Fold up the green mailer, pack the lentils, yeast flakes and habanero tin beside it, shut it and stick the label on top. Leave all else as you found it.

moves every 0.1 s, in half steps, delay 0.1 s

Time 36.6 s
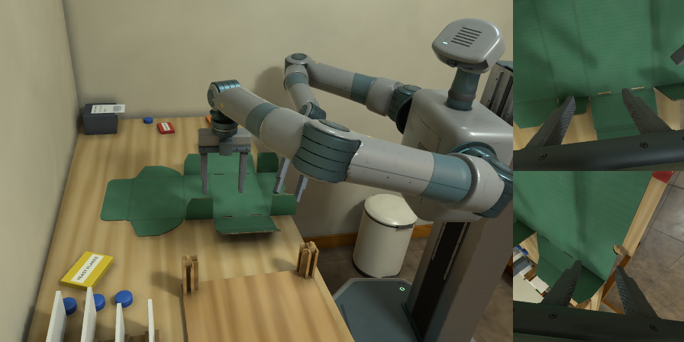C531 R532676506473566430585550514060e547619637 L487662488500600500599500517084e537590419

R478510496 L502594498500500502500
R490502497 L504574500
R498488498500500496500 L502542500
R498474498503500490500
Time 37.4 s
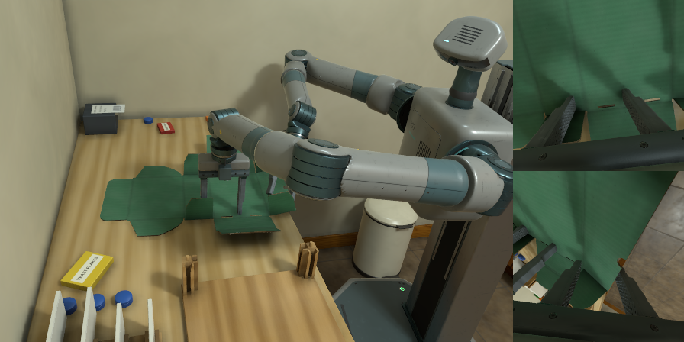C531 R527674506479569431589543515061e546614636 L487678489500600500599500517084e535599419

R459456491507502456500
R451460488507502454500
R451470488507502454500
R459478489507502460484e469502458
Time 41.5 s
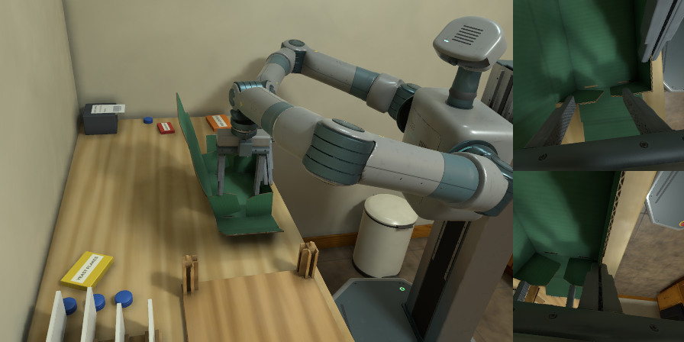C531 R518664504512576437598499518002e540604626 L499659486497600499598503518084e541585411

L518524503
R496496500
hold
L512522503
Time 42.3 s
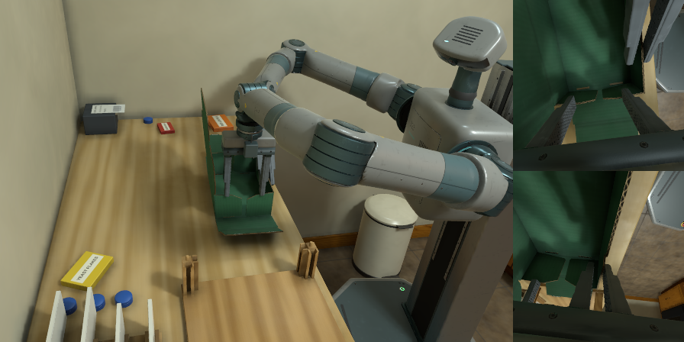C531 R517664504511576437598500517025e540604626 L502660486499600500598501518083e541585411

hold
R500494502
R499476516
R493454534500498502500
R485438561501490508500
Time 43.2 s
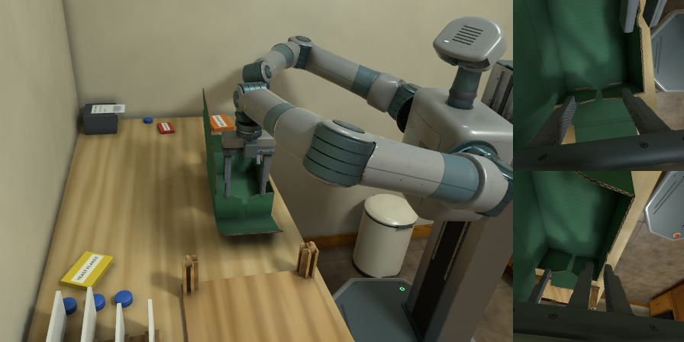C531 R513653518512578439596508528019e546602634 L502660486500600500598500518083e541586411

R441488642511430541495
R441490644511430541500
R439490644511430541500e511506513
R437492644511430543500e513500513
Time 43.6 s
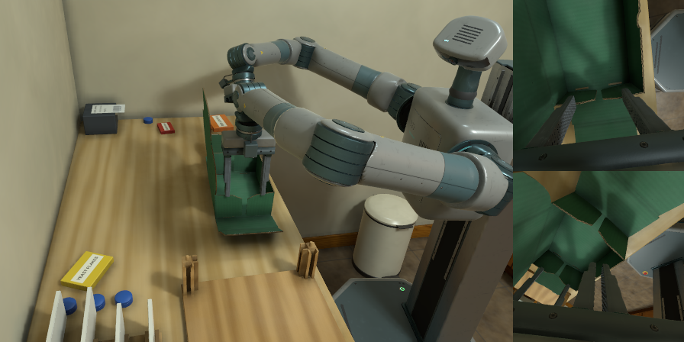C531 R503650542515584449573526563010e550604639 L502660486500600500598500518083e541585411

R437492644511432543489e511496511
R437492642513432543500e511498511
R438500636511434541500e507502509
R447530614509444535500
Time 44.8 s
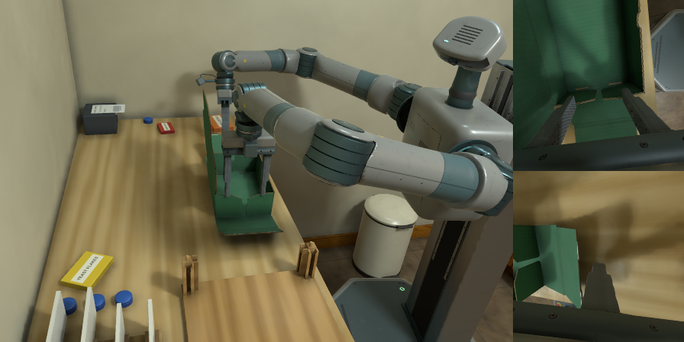C531 R484672584507594466499534594000e555615645 L502660486500600500598500517083e541586411

R502500498
hold
R502498496
R505500482
R509498465500502498500e489496489
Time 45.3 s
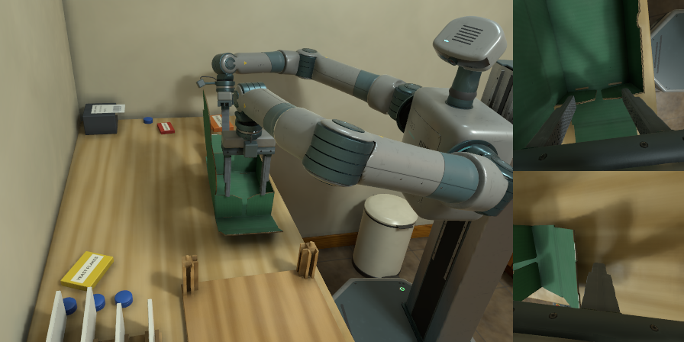C531 R484673584506594466499534594000e555615645 L502660486500600500598500517083e541586411

R511480457e485486485
R512458453e487476485
R512436445
R513426429502498502500
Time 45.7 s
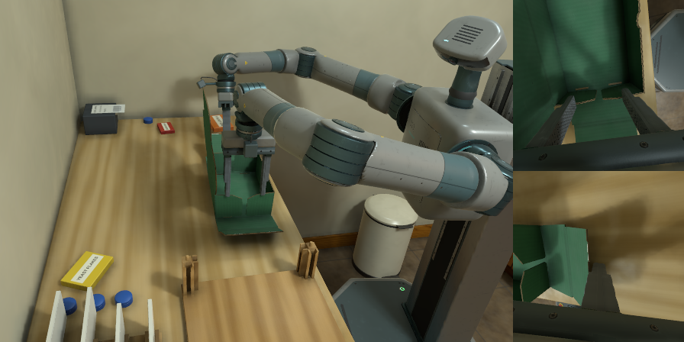C531 R485670578507594466501534594000e554613644 L502660486500600500598500517083e541586411

R517422411506494504500
R518422401512488507500
R518434401523484508500
R517450409535482511518e443432409
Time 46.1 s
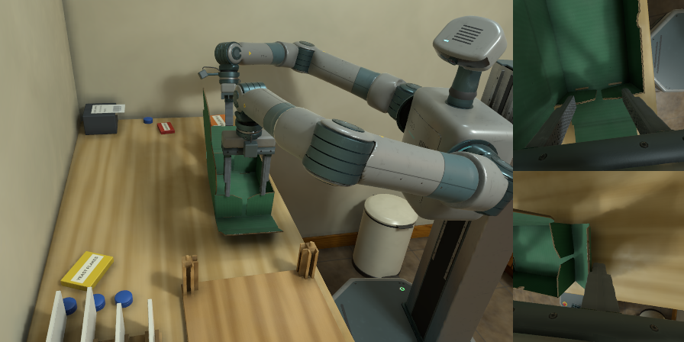C531 R488658565505595469497531595000e549607638 L502660486500600500598500517083e541585411

R514470415543480511500
R512484421545480511526
R511504433534486507500
R510520447518494503517 L506522500500500500500
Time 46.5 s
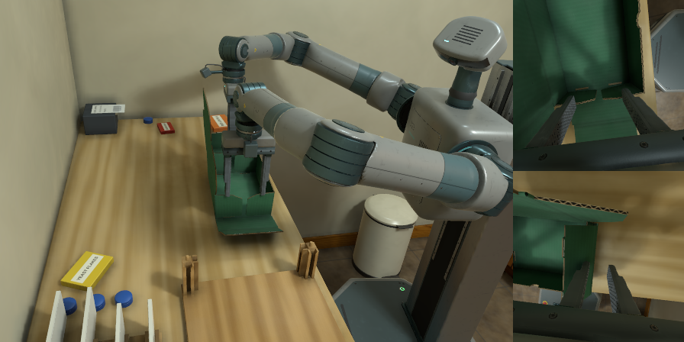C531 R490651550502600492485508598038e540596622 L502660486500600500598500517083e541586411

R507538464
R506546474500500500512
R506554478
R506558480500500500495
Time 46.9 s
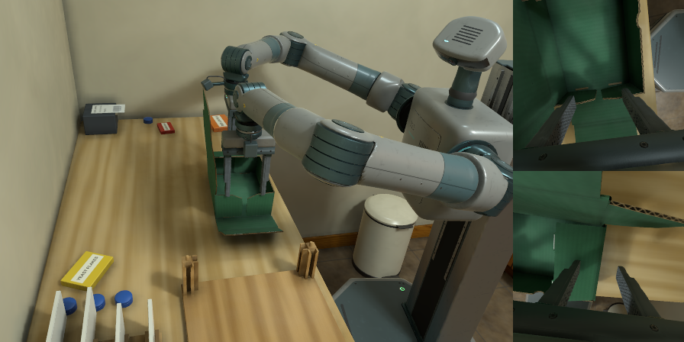C531 R491656542500600501482500598065e535595614 L502660487500600500598500517083e541586411

R505558484
R503556490500500500487
R502556494
R502558498500500500495e494530500
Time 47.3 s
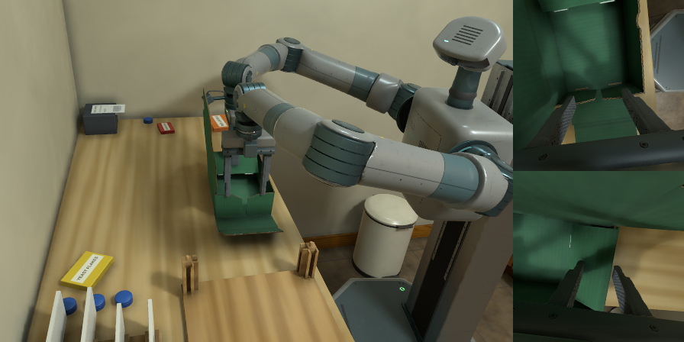C531 R492665539500600500482500598051e534600613 L502660487500600500598500517083e541586411

R500556500e496528502
R500550504500500500496e498526504
R499534510e501518508
R499520516500500500479
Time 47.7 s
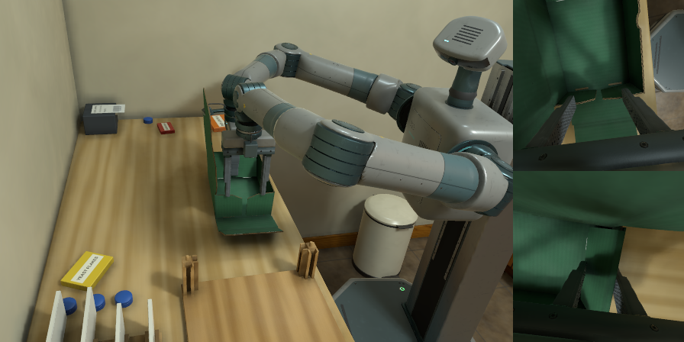C531 R492674539500600500482500598042e533605613 L502660487500600500598500517083e541586411

R496506520
R497504518500500500490
R499506516502500500490
R499506512504500500490
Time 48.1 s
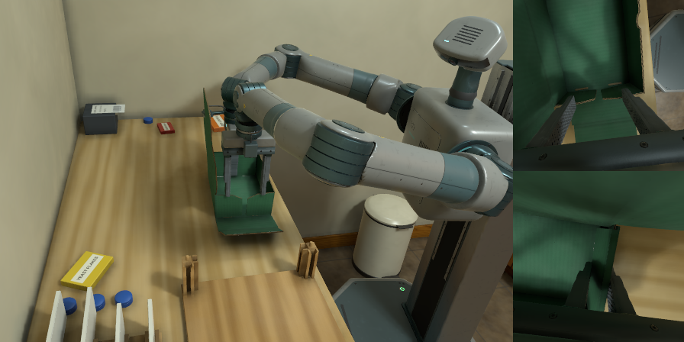C531 R492676541500600498482502598023e534606616 L502660487500600500598500517083e541586411

R499506510504500500490
hold
hold
R500506504504500500494
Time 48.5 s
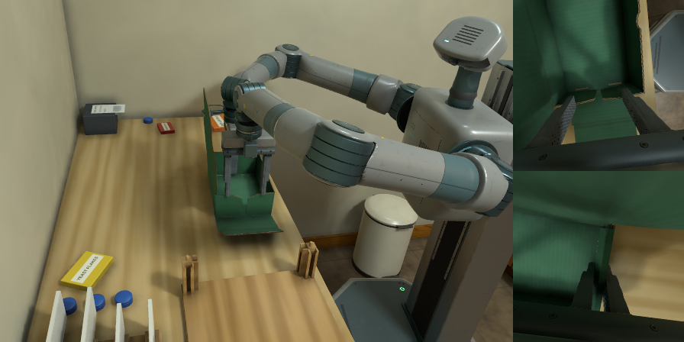C531 R492676542500600499482501598013e534606616 L502660487500600500598500517083e541586411

hold
hold
hold
L504520506
L501512512
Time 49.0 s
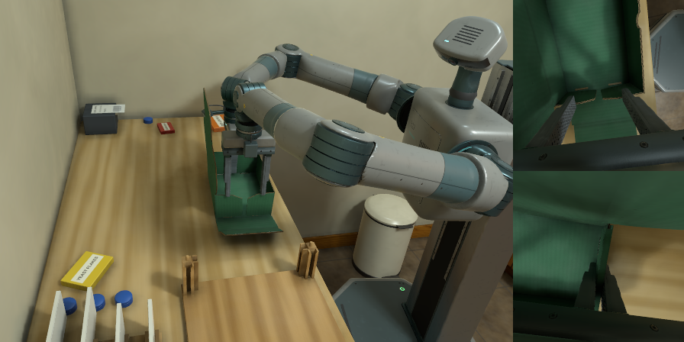C531 R491676543500600500482500598009e534606616 L502660487500600500598500517083e541586411

L501488514
L503464518504500504479
L508446551519504517500
L513444593534508531461e513478485
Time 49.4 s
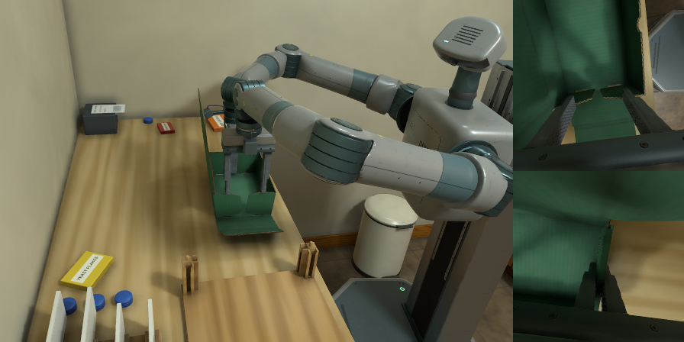C531 R491676543500600500482500598009e534606616 L502658488500600500599500517079e540585413

L516456632547512542500e509490487
L517466650553512546477
L518470658555512548500
L520472660555512546483
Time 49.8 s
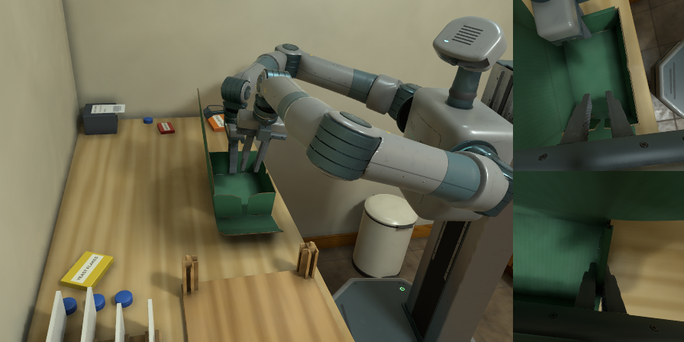C531 R491676543500600500482500598009e534606616 L504650507480595523597518514017e542582411

L514482656553514544500
L507496643545512538500
L491524618532508525500e462568551
L477544589519504513500e466564556
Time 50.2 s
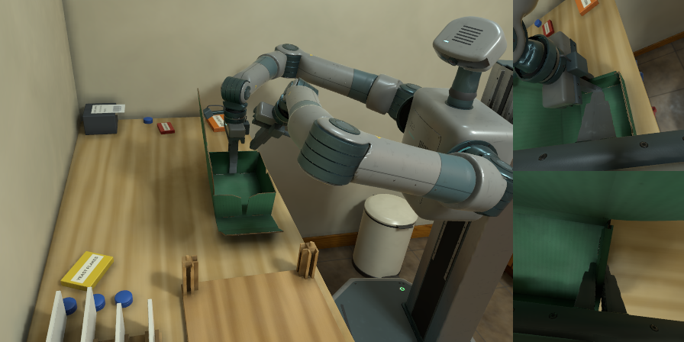C531 R491676543500600500482500598009e534606616 L506647533459576550591538515000e538588415

L476552552
L484548523
L494542506
L500538500
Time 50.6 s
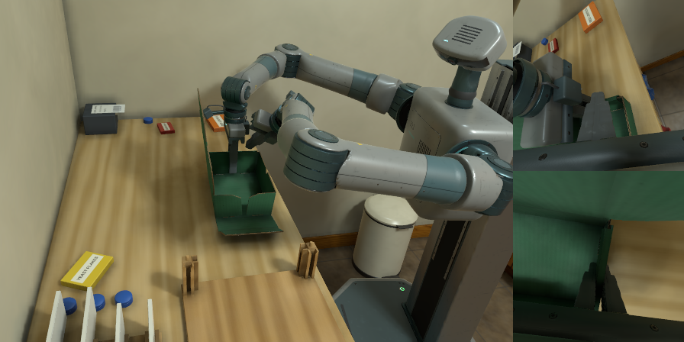C531 R491676543500600500482500598009e534605616 L503655545456570557589542517000e534597423

L500536500
L500544498
L500544498
L500540498
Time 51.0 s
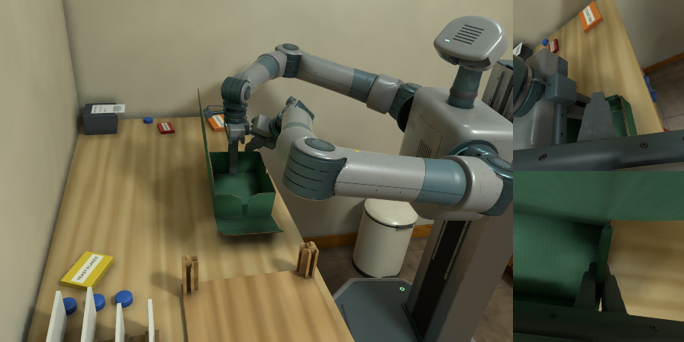C531 R491676543500600500482500598009e534606616 L503657546455567559588544518000e533601422

L500514498
R500504500498500498495 L502486496
R500504500498500498495 L509462487
R502504500500500498495 L518440471496498496500e520440479
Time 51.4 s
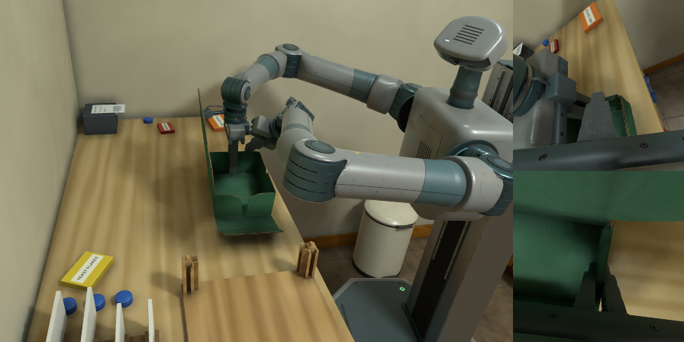C531 R491676543500600500482500598009e534606616 L503657545455568558588543518000e533601422

L523434440501486488500
L523444405504470476500
L515468381509454465500
L510486366511442457500
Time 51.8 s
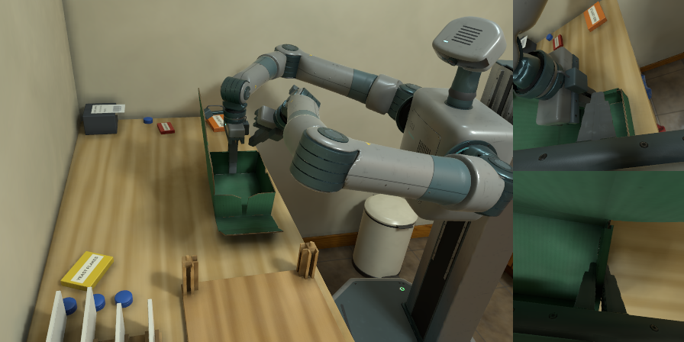C531 R491676543500600500481500598009e534606616 L506647537456571555590537524000e537592415

L507500360512436453500e541496409
L505502360512434451500e545496409
L507504360512434451500e549498411
L507506360512434451500e551508412
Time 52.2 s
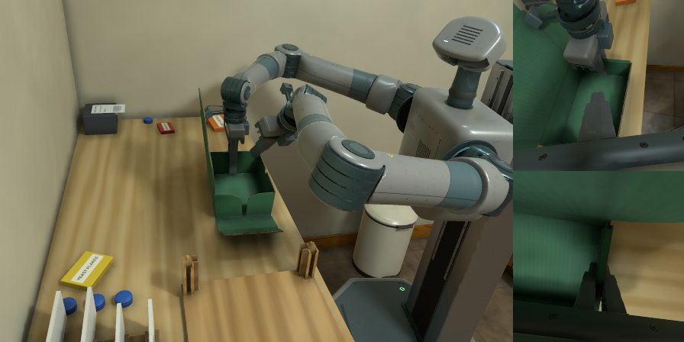C531 R491676543500600500482500598009e534606616 L507646514458579545581511557000e544590399

L507506360512434451500e555508416
L508504362512434451500e556510418
L508502362512434451500e558510424
L510502364512436451500e560514426
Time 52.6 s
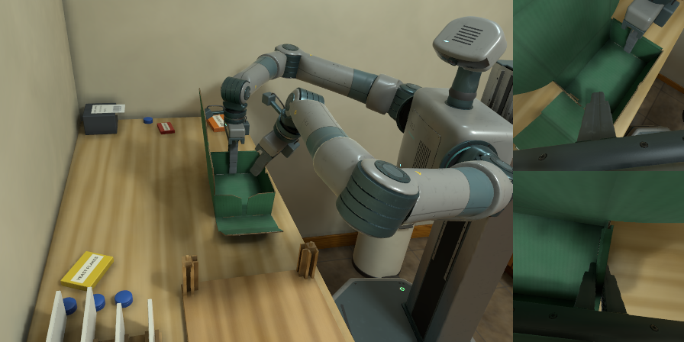C531 R491677543500600500482500598009e534606616 L508647490466587536553486584000e554591384

L508502364512436451500e559516432
L510504366512436451500e559518436
L510506366512436453500e557520442
L510514372510438453500e552524448
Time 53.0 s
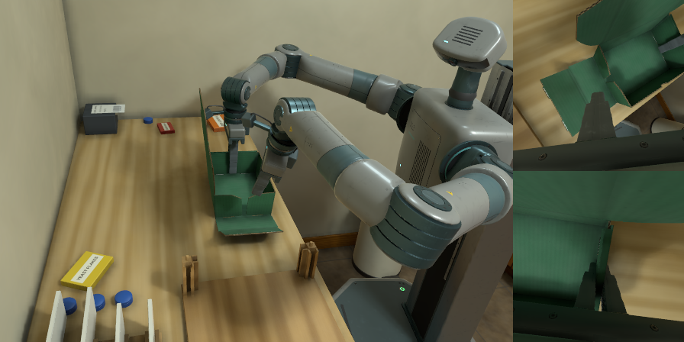C531 R491677543500600500482500598009e534606616 L509647466479592533510469594000e565593371

L508540394509446461500e541532457
L506570422506460470500
L503596458503476482500
L501606484
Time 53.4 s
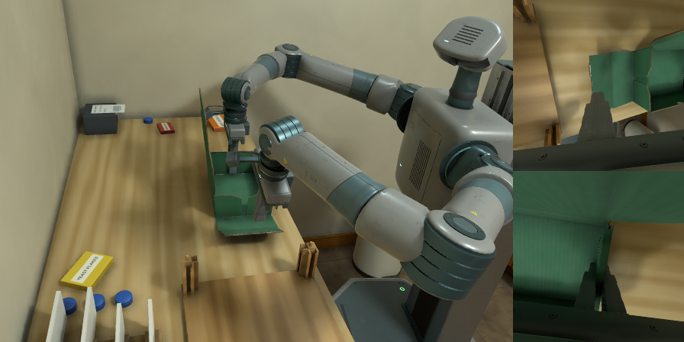C531 R491677543500600500482500598009e534606616 L511653447492594534471465589000e574599363

L500598500
L500582504
L502550504
L502524502
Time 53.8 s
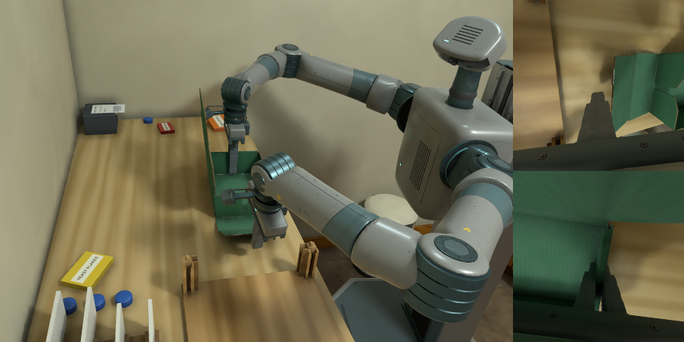C531 R491677543500600500482500598009e534606616 L511670445494594534466466588000e574607361

hold
hold
hold
L497504516e485492513
L494506530
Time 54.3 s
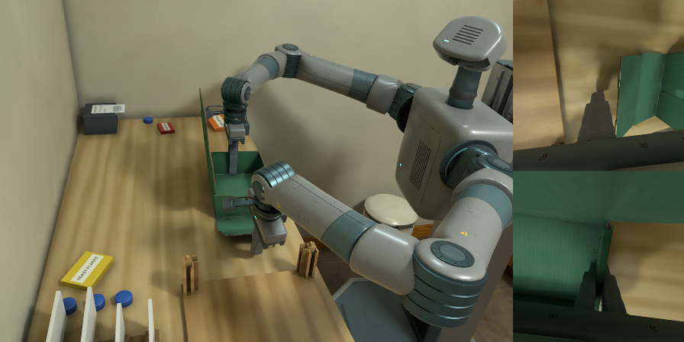C531 R491677543500600500482500598009e534606616 L511673445493594534466466588000e574608361

L491488539
L493462542
L492434556
L488418575498500500500
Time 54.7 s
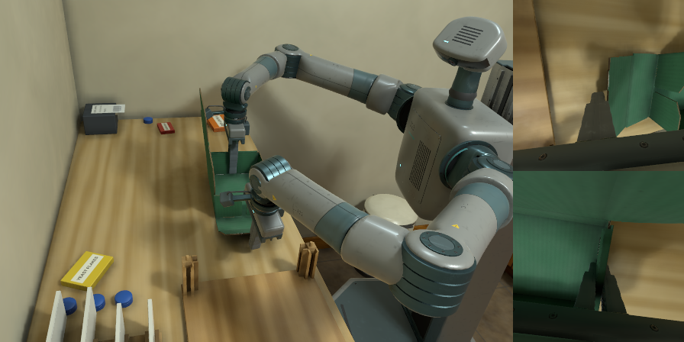C531 R491677543500600500482500598009e534606616 L509672450493594534466466588000e570606364

L483414595494506500500
L482416603486512501500e422432598
L482430601474516500500e417422622
L485446593464518499518
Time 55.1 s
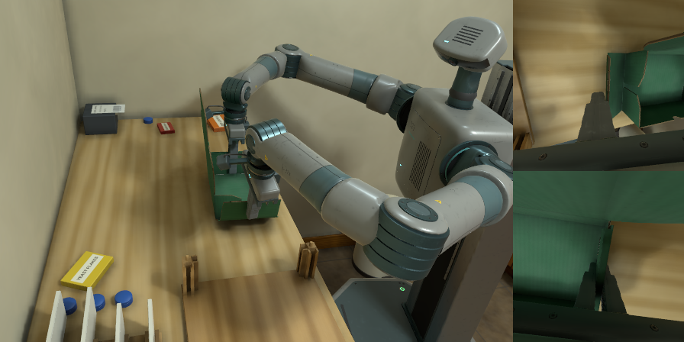C531 R491677543500600500482500598009e534606616 L506658464495595531468469590000e560597375

L485466587454518497500
L484484579454518495532
L487504565466512495500
L490520551482506499517
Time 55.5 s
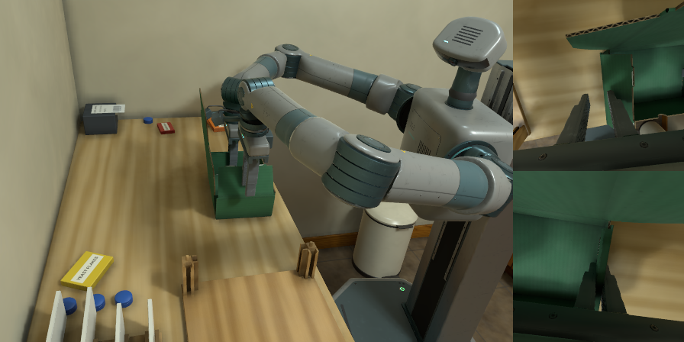C531 R491677543499600500481500598009e534606616 L503651480499600508478492597037e546584401

R502502500500500498500 L493536534494502500500
L496546524500502500512
L496554520e485528513
L499558518502500502495
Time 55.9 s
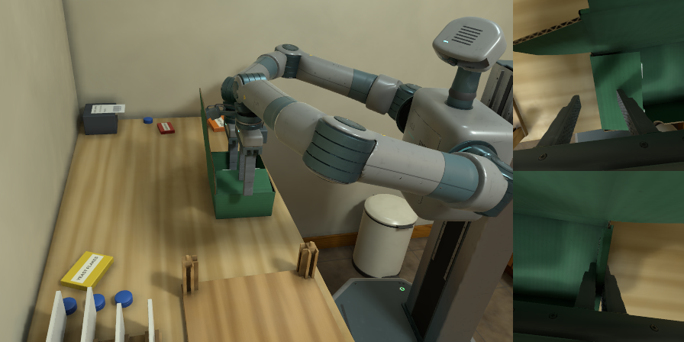C531 R491677543499600500481500598009e534606616 L502656487500600499481501598065e541585412

L499558514
R502502498 L501556510500500500491
L500556504
R502502498500500498517 L502556502500500500496
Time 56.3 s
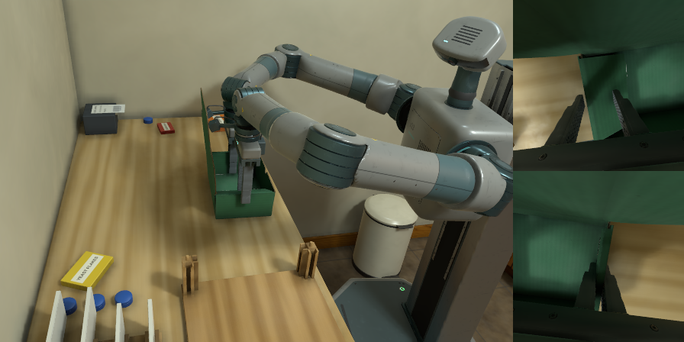C531 R491677543499600500481500598009e534606616 L501665490500600500481500598051e539589414

L500554498
R502498498 L502550494500500500495
R502466498 L503534488
R502430498 L505520482500500500480
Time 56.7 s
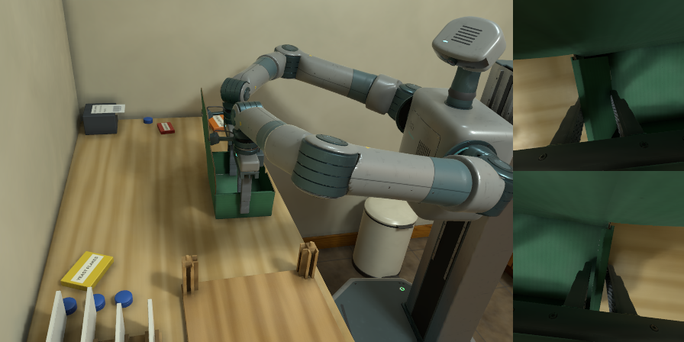C531 R491677543500600500481500598026e534606616 L501674490500600500481500598042e537595414

R502394498 L508506479e505502484
R504374496498504500500 L508504479500500500490e505498486
R514382479492516495497 L505504482498500500490e502498494
R525404460483532491500 L503504488496500500490
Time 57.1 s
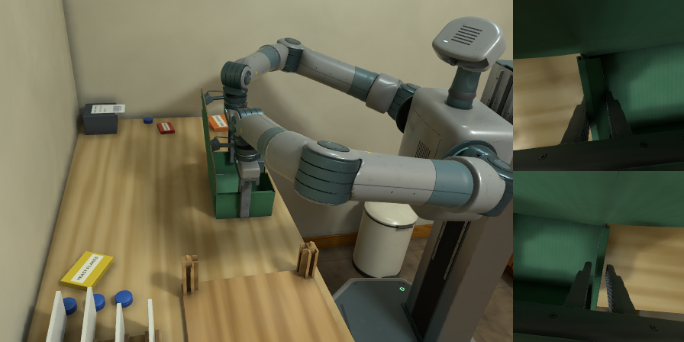C531 R491662543500600500482501598026e535599616 L502676488500600501481499598024e538596411

R537442439473548486497 L503504492496500500490
R544468427465558483493e507504515 L502504496496500500491
R546484419461564483500
R546488417459566483496 L502504498498500500495
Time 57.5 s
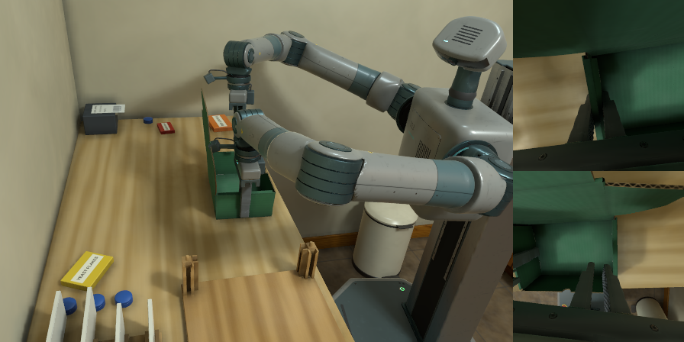C531 R496650534505599485506514599016e536595616 L502676486500600501481499598013e538595410

R546488417459568483500
R544488417459568481497
R544488417459566481500
R542488417457566481500e516518531
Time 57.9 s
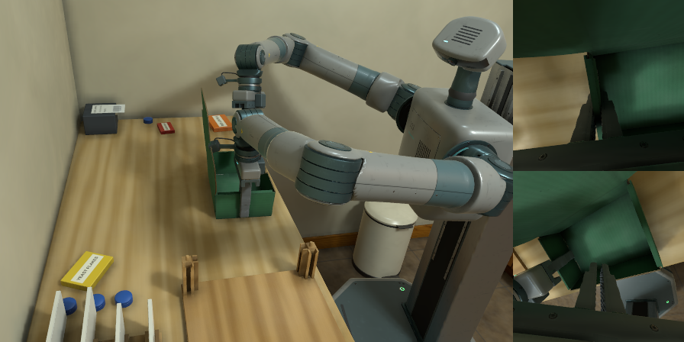C531 R504648520503592461546533582007e539598622 L502677486500600500481500598009e538595410

R542486419457566483500
R540488419459566483492
R534496416461562485500
R529506412465558485500
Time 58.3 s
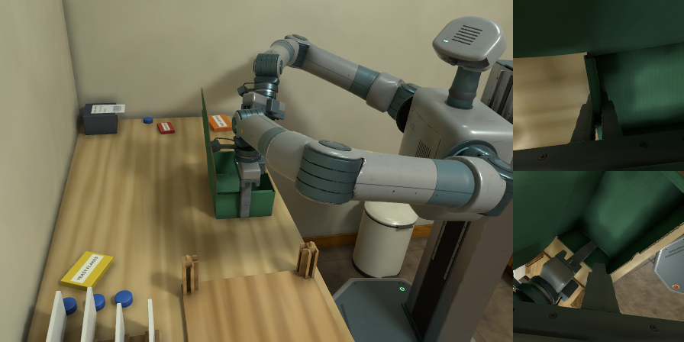C531 R511646506493580441577543548000e541599626 L502677486500600500481500598009e538595410

R517526413473542488500
R504546420483524493500e464526449
R496552442e467532455
R496548470e480530474
